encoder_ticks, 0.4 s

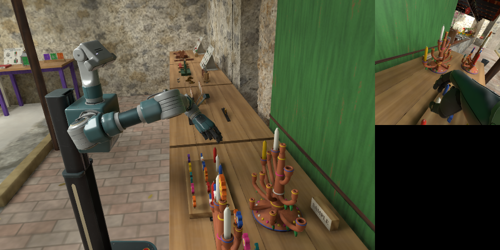R joints 107 -1 -110 92 -112 103 -18, 563 87 181, 44 6 -90, 41 -90 14, 30, tips 15 24 124, 24 69 126, 6 69 126, -10 40 66, -21 39 60. Torso joints 664. Base. Camera 525 -1064 759, -8 91 -40, 100 6 -6
3267,2034,800,3098,770,3219,1847,30,15,24,124,24,69,126,6,69,126,-10,40,66,-21,39,60,664,0,0,2048

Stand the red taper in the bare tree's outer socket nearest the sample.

3133,1993,874,3106,663,3322,1862,30,15,24,124,24,69,126,6,69,125,-10,40,66,-21,39,60,664,0,0,2048
